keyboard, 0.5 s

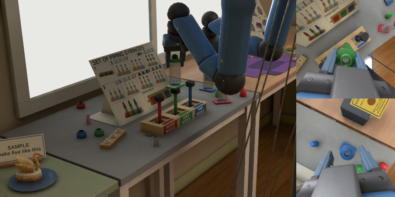R 261 546 2111, 1 92 40, 100 0 -2, 69. L 88 453 1727, -5 91 41, 99 0 12, 44. Base. Camera 1554, -1 33 95, 100 3 0

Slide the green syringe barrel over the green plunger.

R> d1 f21 w1 L> d1 f10 w1 q1 x10
